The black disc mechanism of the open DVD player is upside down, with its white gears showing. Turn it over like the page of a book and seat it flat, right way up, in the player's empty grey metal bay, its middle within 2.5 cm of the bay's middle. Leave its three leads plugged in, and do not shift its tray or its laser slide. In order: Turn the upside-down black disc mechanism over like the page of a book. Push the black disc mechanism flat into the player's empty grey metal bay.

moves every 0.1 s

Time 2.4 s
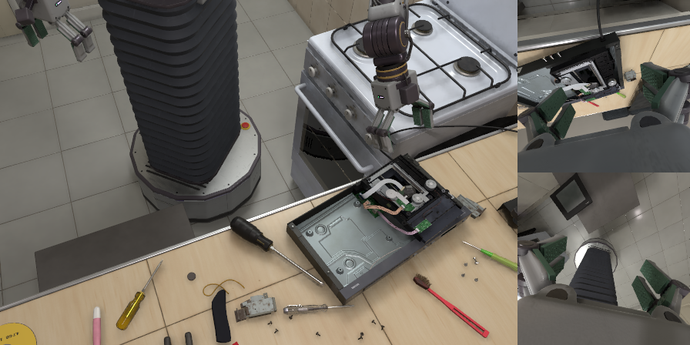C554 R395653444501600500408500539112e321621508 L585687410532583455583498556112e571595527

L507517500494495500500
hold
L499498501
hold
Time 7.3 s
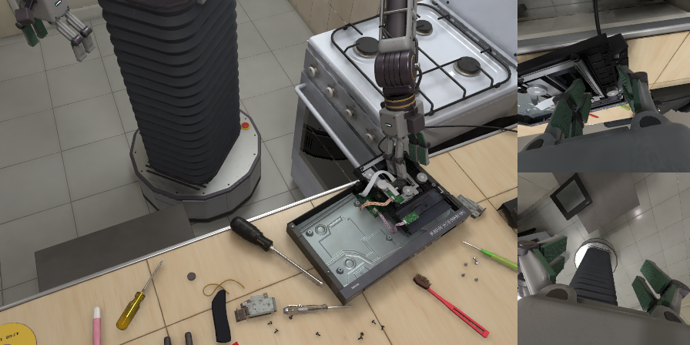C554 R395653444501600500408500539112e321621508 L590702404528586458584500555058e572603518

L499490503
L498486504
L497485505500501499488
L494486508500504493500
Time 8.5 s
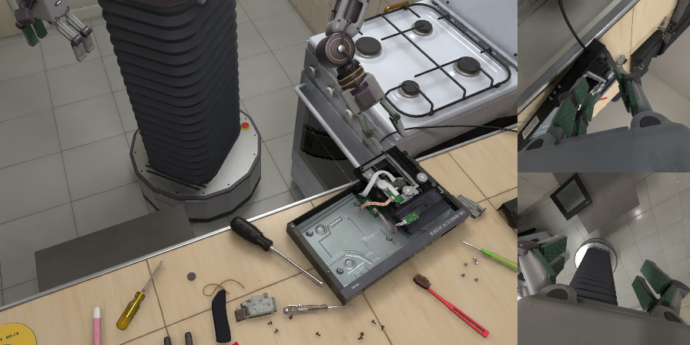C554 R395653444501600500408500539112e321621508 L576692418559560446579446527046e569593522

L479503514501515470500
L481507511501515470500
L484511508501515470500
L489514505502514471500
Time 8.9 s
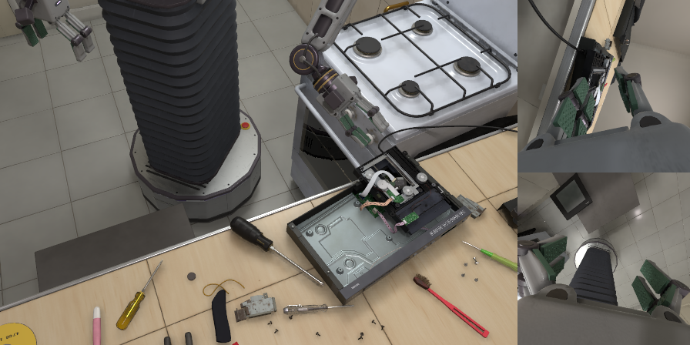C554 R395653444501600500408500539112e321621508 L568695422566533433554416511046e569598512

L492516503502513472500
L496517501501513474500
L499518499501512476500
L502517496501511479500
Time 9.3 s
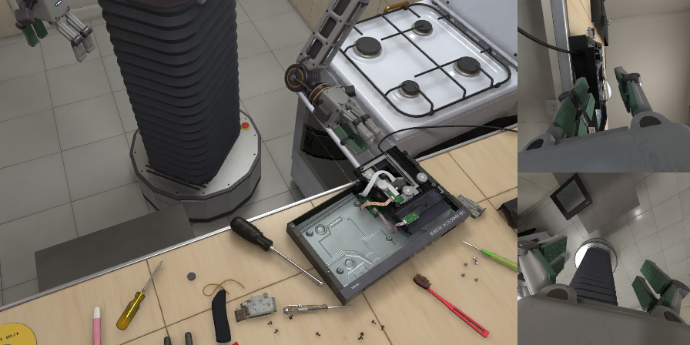C554 R395653444501600500408500539112e321621508 L566702421560511421520402502046e570610502

L503516495501509481500
L503511497500506488500
hold
L499498502
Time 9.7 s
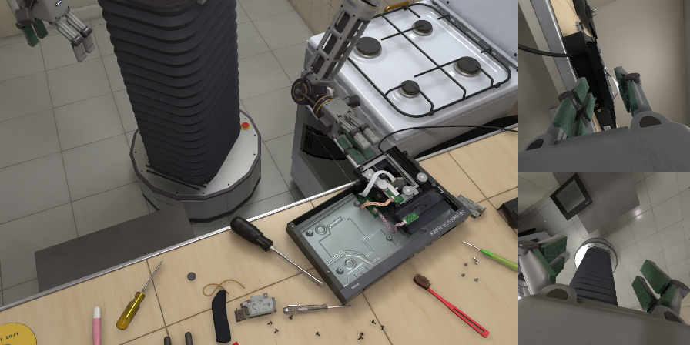C554 R395653443501600500408500539112e321621508 L568707419554501416502400500046e570617499

hold
L500498501
L504498494501500499500
L509499487501499499489
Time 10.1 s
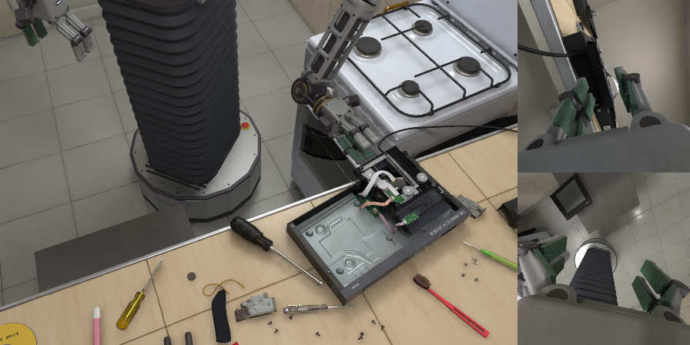C554 R395653444501600500408500539112e321621508 L568707419554501416502400500046e570617499

L511499484
L510499485
L508498488
L505498493
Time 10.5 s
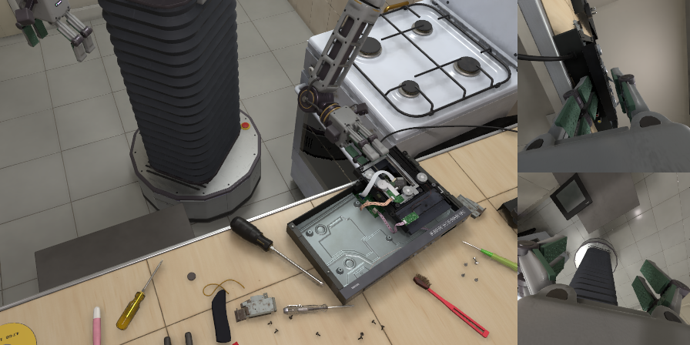C554 R395653443501600500408500539112e321621508 L573708412555501416501400499035e570618498

hold
hold
L499498501500500500465
hold
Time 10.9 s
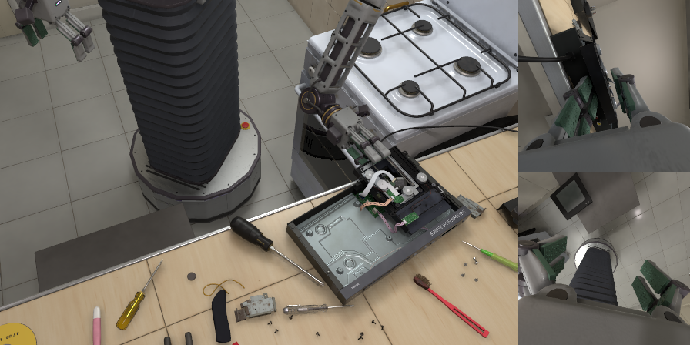C554 R395653444501600500408500539112e321621508 L573708411555502416502400499035e570619498

hold
hold
hold
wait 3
L500497502496500497500
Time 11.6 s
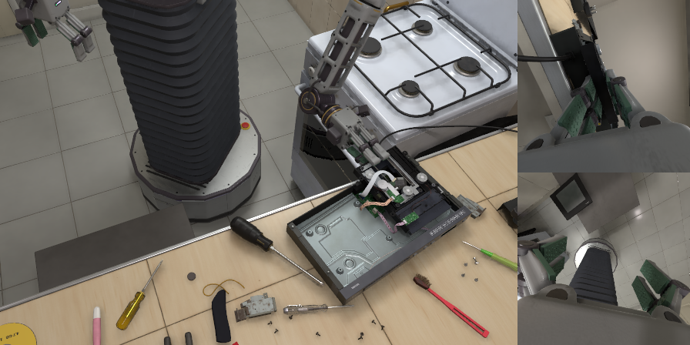C554 R395653444501600500408500539112e321621508 L573708411555501416501400499018e570619498

L499495503492500494500
L499492503492500492500
L498490502495500491500
L498486501501500488500
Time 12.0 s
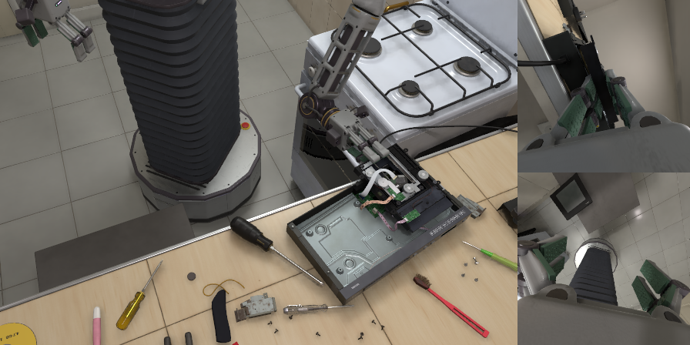C554 R395653443501600500408500539112e321621508 L573706411554489417492401507017e570623497

L497485500507501485500
L497484499510501481500
L496482498512501477500
L493481496513502475500
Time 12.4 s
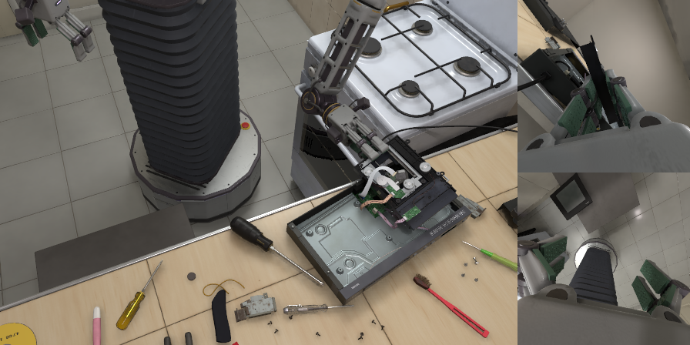C554 R395653444501600500408500539112e321621508 L572700411550488414466406493017e570618498

L491480494515502473500
L488481494517501470500
L486480492519501468500
L484482491519501468500
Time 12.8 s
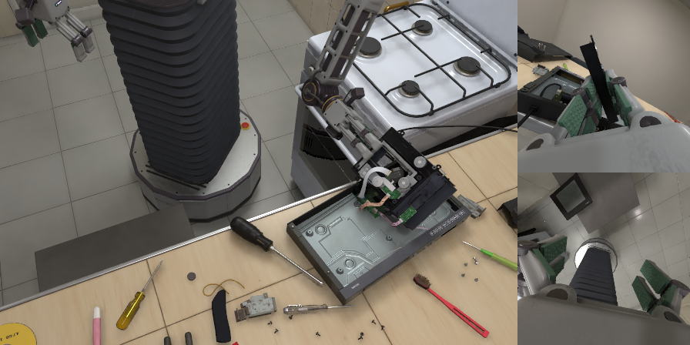C554 R395653444501600500408500539112e321621508 L567693407544491410431432473017e569610499

L482483489519501467500
L481488489519501467500
L480490488520502468500
L480493488520502469500
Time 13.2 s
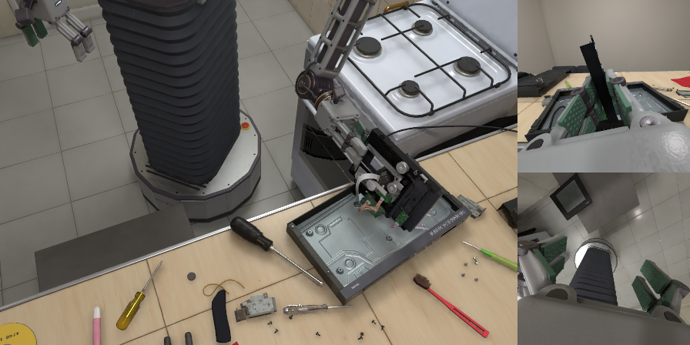C554 R395653444501600500408500539112e321621508 L559689402540499408410481461017e567603499

L480495489519501470500
L480498489519501470500
L482500490518501471500
L483502490518502472500
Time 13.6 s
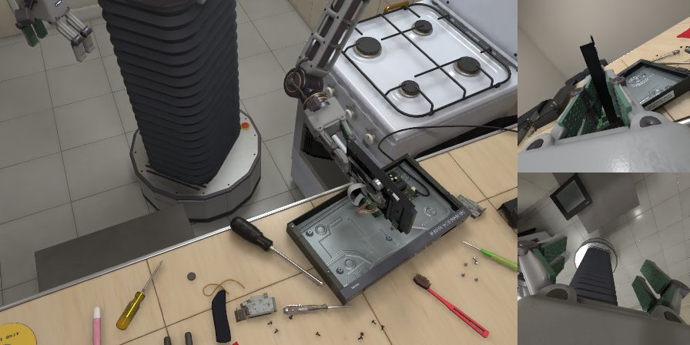C554 R395653444501600500408500539112e321621508 L552688397540508409410525463017e566602496

L483505491519502473500
L484507491519502473500
L485508492518502473500
L487510493518502474500
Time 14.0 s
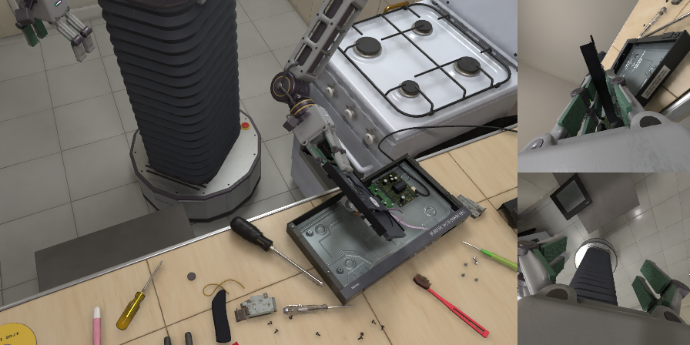C554 R395653444501600500408500539112e321621508 L545692392543519412431570481017e565606493

L488511494518502474500
L490511496517502475500
L491511498516502477500
L493510499515502480500
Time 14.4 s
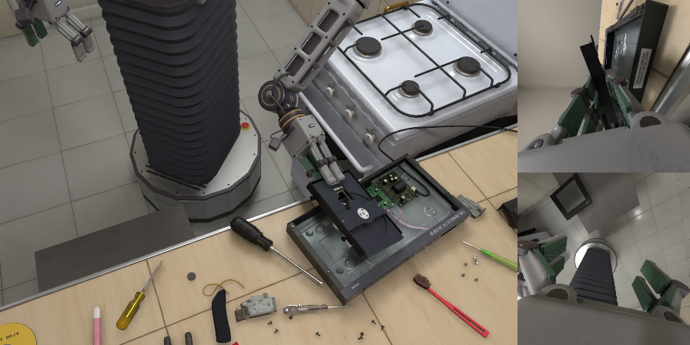C554 R395653444501600500408500539112e321621508 L541698389549525416460591504017e566616490

L494509499514503482500
L496507500511503484500
L497505501509502487500
L498503502505501492500
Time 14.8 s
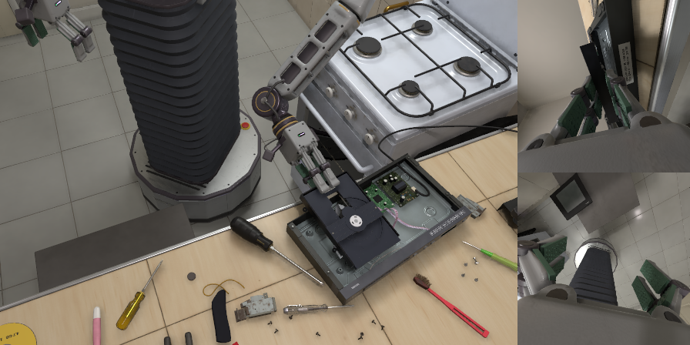C554 R395653444501600500408500539112e321621508 L539703389552529420482596522017e567625490

hold
hold
hold
hold
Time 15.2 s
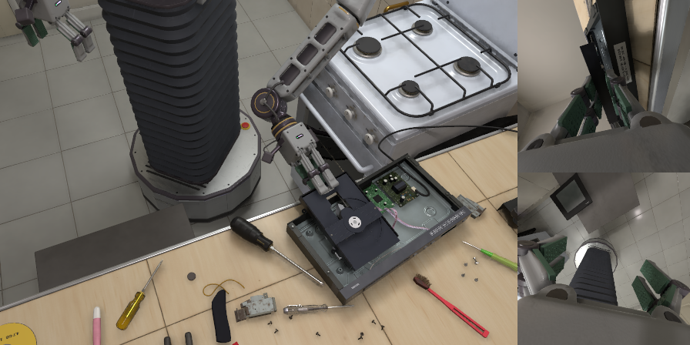C554 R395653444501600500408500539112e321621508 L539703389553529420484596524017e567626490

L498499502503500501500
L497500502507499503500
L497500502507499504500
L498500502506500503500
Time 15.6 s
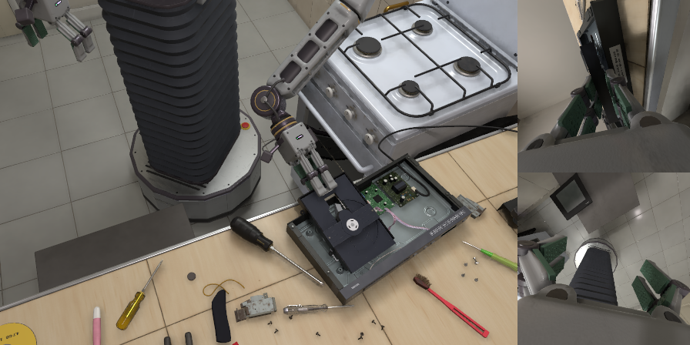C554 R395653444501600500408500539112e321621508 L538704389552539424479592533017e567624490

L498500502504500502500
L499499502503500501518
L499499502
L500498501501500500500
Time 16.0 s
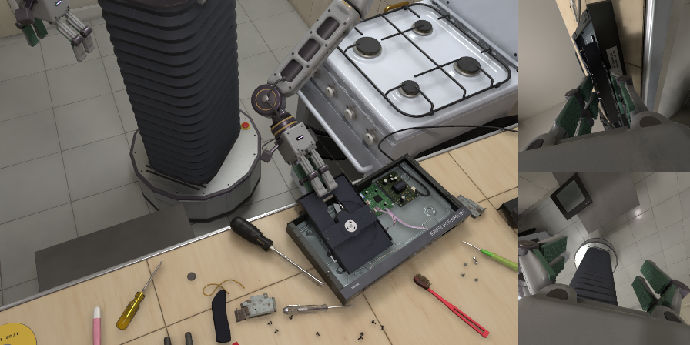C554 R395653444501600500408500539112e321621508 L537705389551543425478590536035e567622490

L500499502
hold
hold
hold
hold
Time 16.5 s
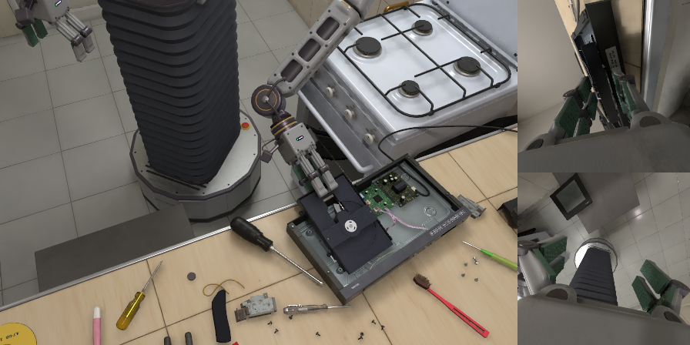C554 R395653444501600500408500539112e321621508 L537705389551543426478590537036e567622490

L497496506
L494494510
L491492513
L491490514499499501500
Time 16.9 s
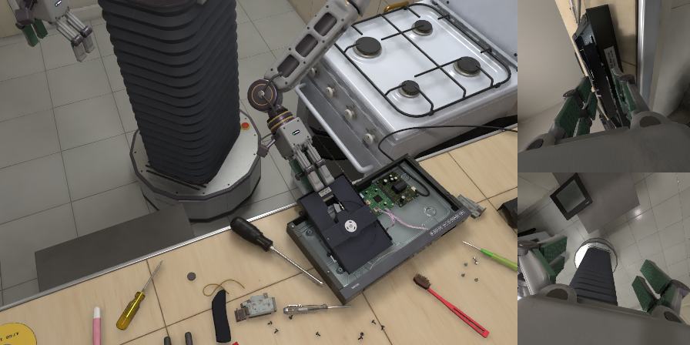C554 R395653444501600500408500539112e321621508 L535703393551543426478590537036e566620490

L491488513498494506500
L492486509497489512500
L493485505496485517500
L493483503495483520500
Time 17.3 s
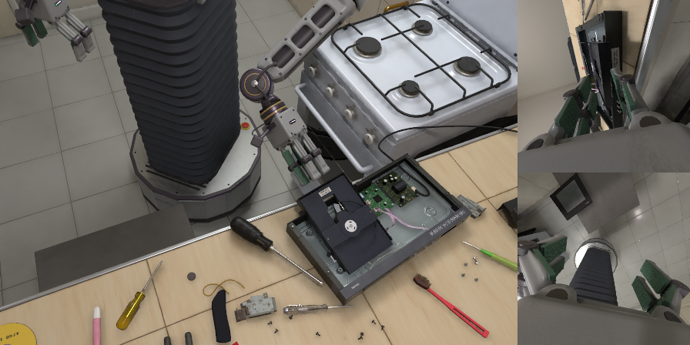C554 R395653444501600500408500539112e321621508 L532698395554550432456585527036e566618490

L493482500495481521500
L492482497495480522500
L494484493495479524500
L496485489494478525526
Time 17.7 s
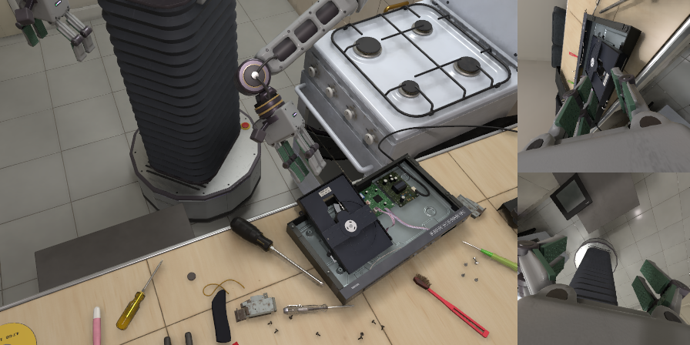C554 R395653444501600500408500539112e321621508 L529692393553564444425566503036e567622491

L497487486494478525500
L499490485494479524500
L502493483494480523500
L504496482495480523500
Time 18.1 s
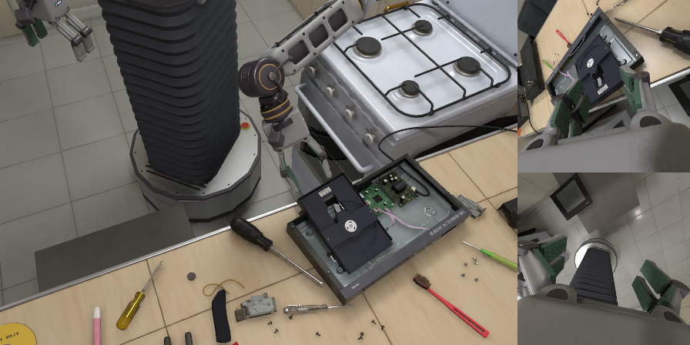C554 R395653444501600500408500539112e321621508 L529689385544577454410535473062e567632490

L506499482495481521500
L507502483495482520500
L508504484495484518500
L509504487496487515500
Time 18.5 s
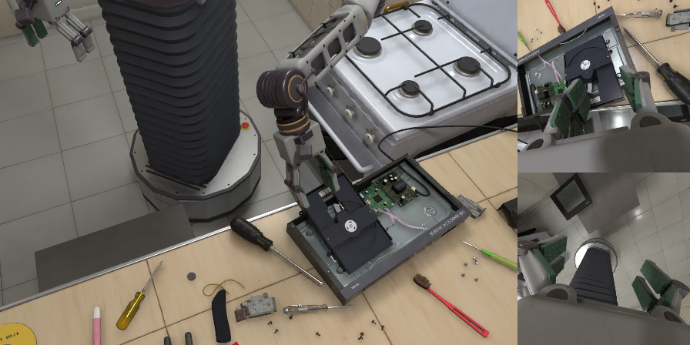C554 R395653444501600500408500539112e321621508 L532691377532585459414507449062e565642489

L506501493497492509500
hold
hold
hold
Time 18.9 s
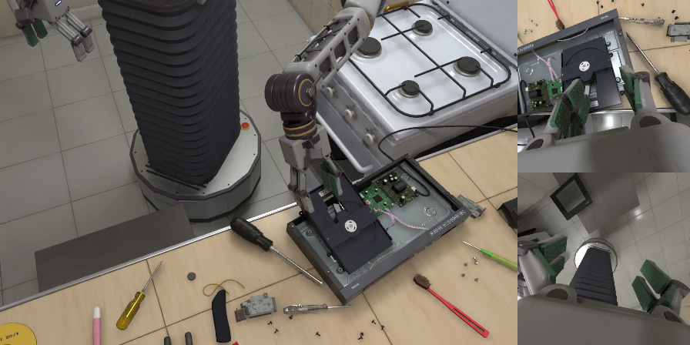C554 R395653444501600500408500539112e321621508 L533691376529586459417502445062e565643489

hold
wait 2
L501498503
L501498503
hold
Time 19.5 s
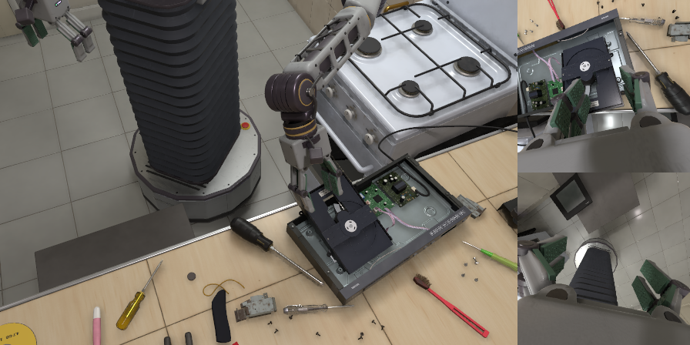C554 R395653444501600500408500539112e321621508 L534691376529586459416502445062e565642489

hold
L505507496
L508515491499500501500
L507518492498500501500
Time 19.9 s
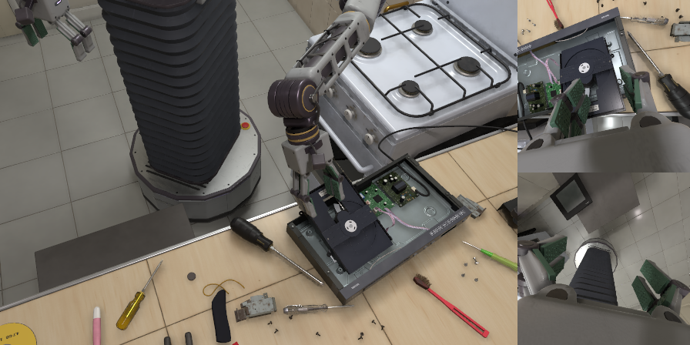C554 R395653444501600500408500539112e321621508 L535695374529586458417501445062e564646488

L504515497
L502512501499500500500
L500508502
hold
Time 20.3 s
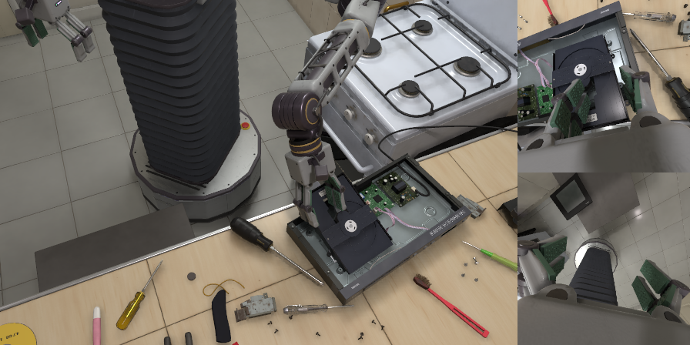C554 R395653444501600500408500539112e321621508 L537701372528586457416500445062e564648488

L500500502
hold
L500499502500500500460
L499498502500500500460
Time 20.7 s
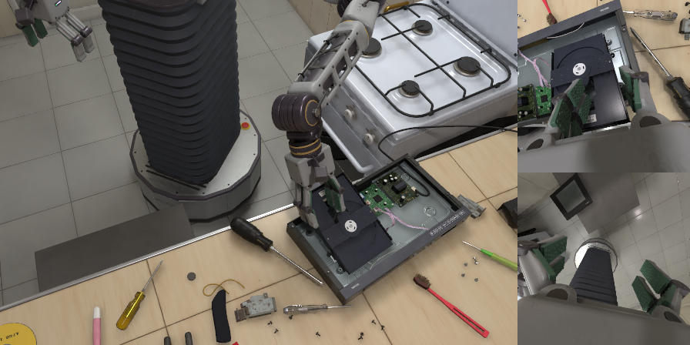C554 R395653444501600500408500539112e321621508 L537702372528586457416500445055e564648488

L500498502500500500460
L500497502500500500460
L500497503500500500490
L500497503500500500490
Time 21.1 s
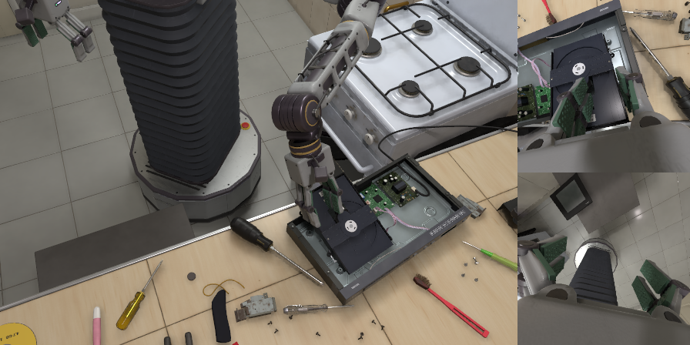C554 R395653444501600500408500539112e321621508 L536701372528586457416500445049e564648488

L500496503499500500490
L500493502498500500500
L500491503497500499500
L501490504496501498500
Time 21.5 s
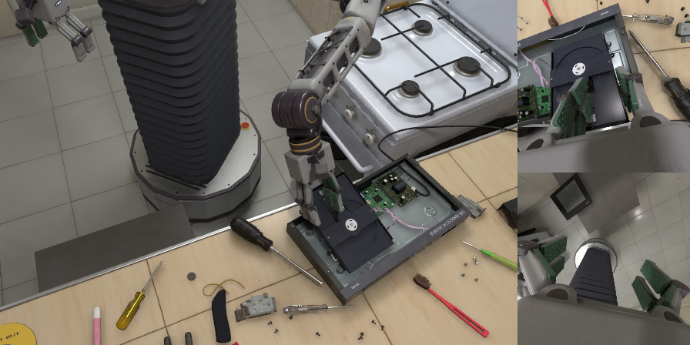C554 R395653444501600500408500539112e321621508 L536700373529584455416499445049e565646489

L501493504
L500494503
L500496503
L500497503499500499500
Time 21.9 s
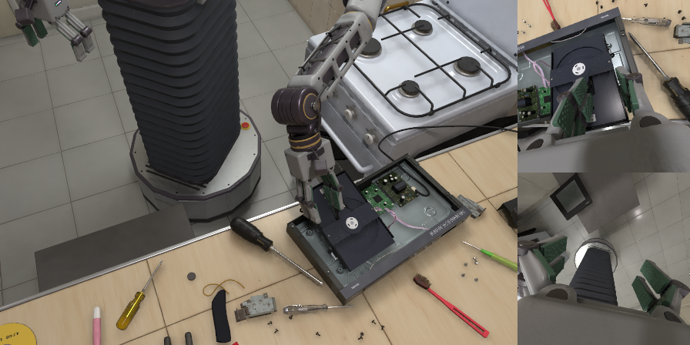C554 R395653444501600500408500539112e321621508 L536699373529584453416499446049e566643490

hold
hold
L504497497501499500500
L506497492502499500500
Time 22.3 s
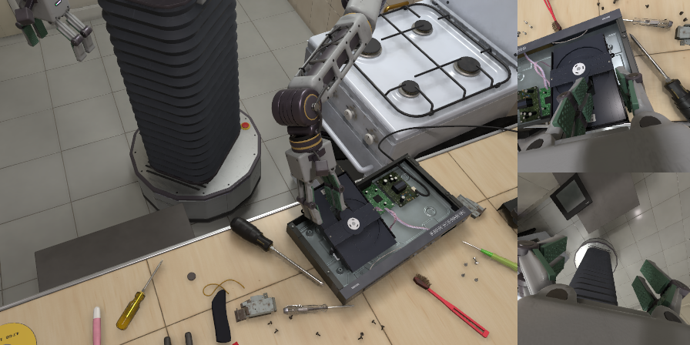C554 R395653444501600500408500539112e321621508 L538699372529584454416499445049e566644490

L506500490
L505502491499500499500
L506502491498500498500
L505502493497500498500
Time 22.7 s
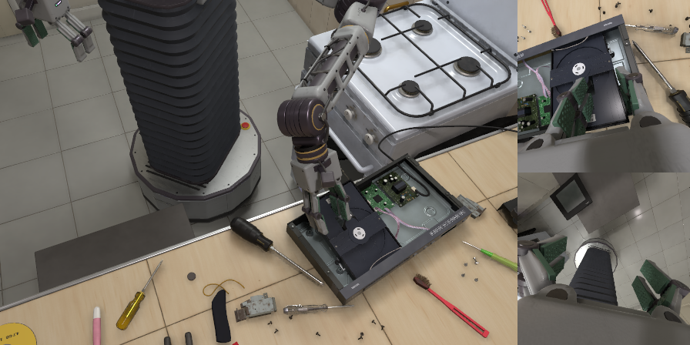C554 R395653443501600500408500539112e321621508 L540701367530584454416500445049e562650487

L504502495497500497500
L504502497496500497500
L502504500494500496500
L500506504493500495500
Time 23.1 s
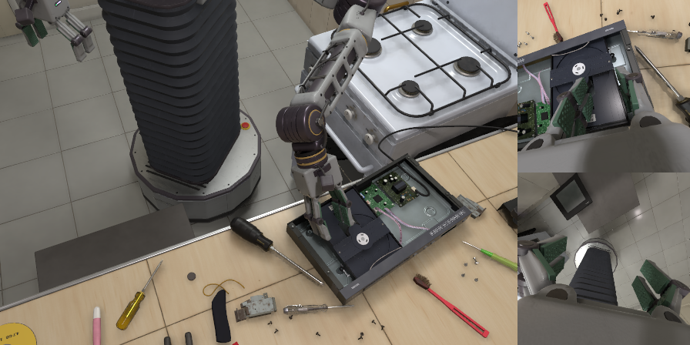C554 R395653444501600500408500539112e321621508 L541703365534579448416500445049e562652487

L498507505493500495500
L498507505493500495500
L498507504494500496500
L498504504495500497500
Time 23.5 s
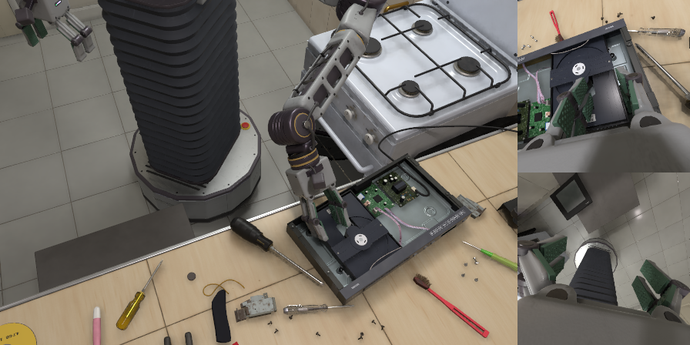C554 R395653444501600500408500539112e321621508 L541707366538572442416500445049e564651489

L499500502
hold
L500498502
hold
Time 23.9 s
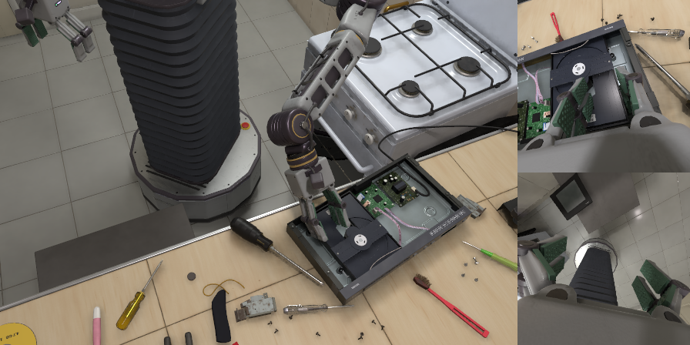C554 R395653444501600500408500539112e321621508 L540708366539570440416500445049e564651490

L500498502500500500514
L500498502500500500510
hold
hold
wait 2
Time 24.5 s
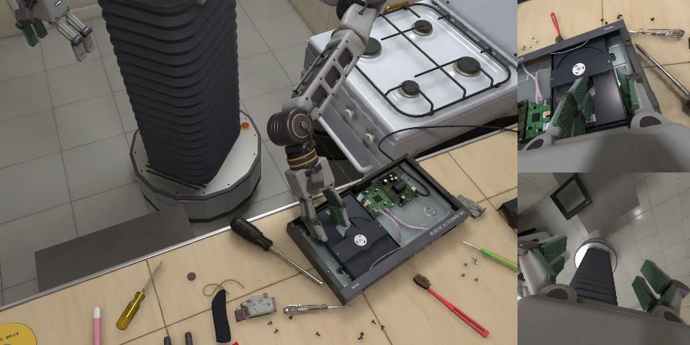C554 R395653444501600500408500539112e321621508 L541708366539570440416500445055e564651490

hold
hold
L500496502e498508501
L499489503
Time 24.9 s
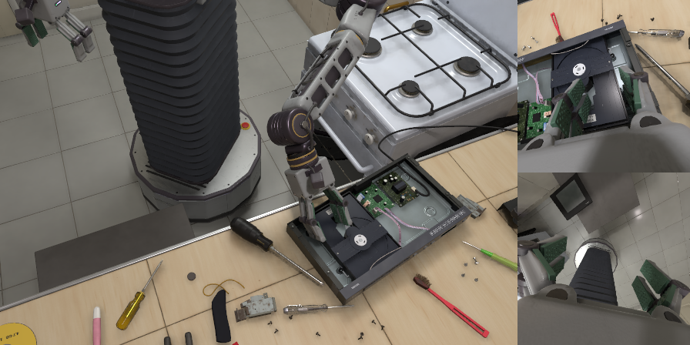C554 R395653444501600500408500539112e321621508 L541707366539570441416500445059e564651490

L498480505500500500540
L495467510499500500540
L492460516500500500540
L491463518500500500535
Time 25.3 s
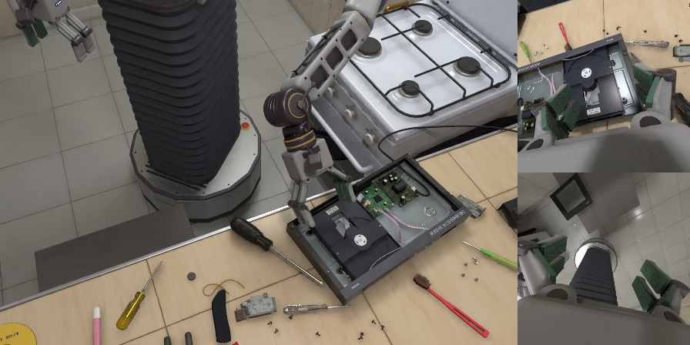C554 R395653444501600500408500539112e321621508 L537695370538570440416499446104e567641491

L491471518
Re502501498 L491476518e500458500
L491476518e500471503
L488475521e501475507
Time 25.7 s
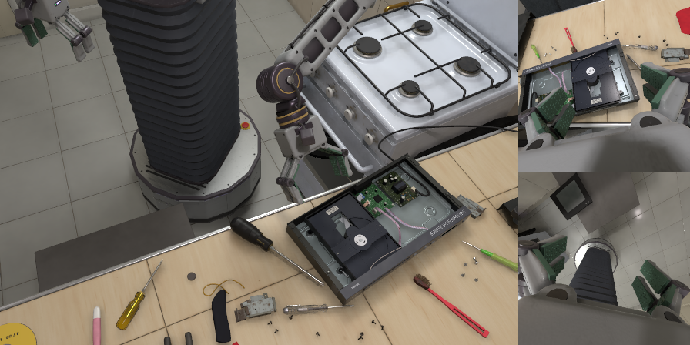C554 R395653443501600501408500539112e321621508 L533685377538570440416499446112e567620491

L487478524
L491483517
L496492508
hold
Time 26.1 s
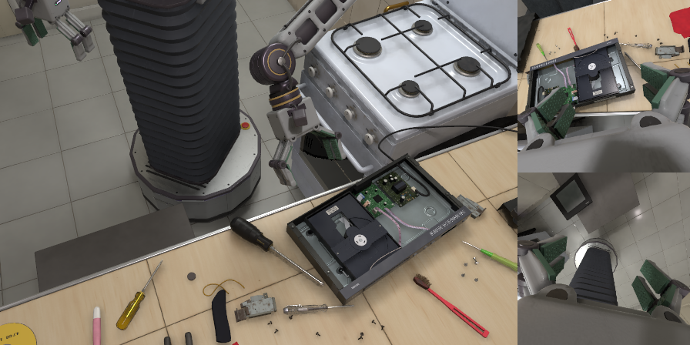C554 R395653444501600500408500539112e321622508 L530680382538570440416499446112e567611494

hold
hold
hold
hold
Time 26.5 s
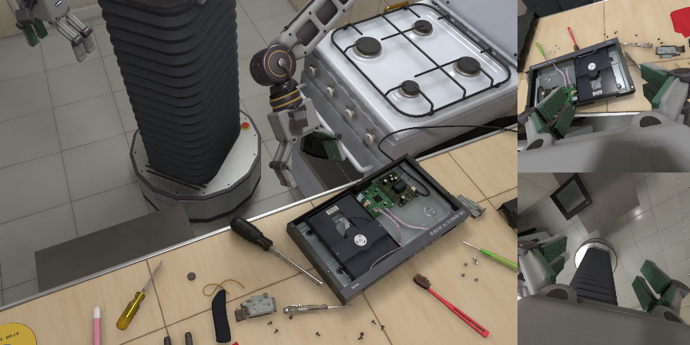C554 R395653444501600500408500539112e321622508 L530681382538570440416500445112e567611494

L499497502
hold
hold
hold
L499497502
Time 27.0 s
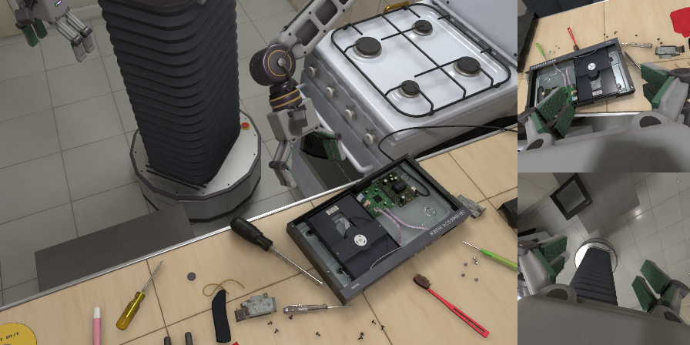C554 R395653444501600500408500539112e321622508 L530681382538570440416500445112e567612494

hold
hold
hold
hold
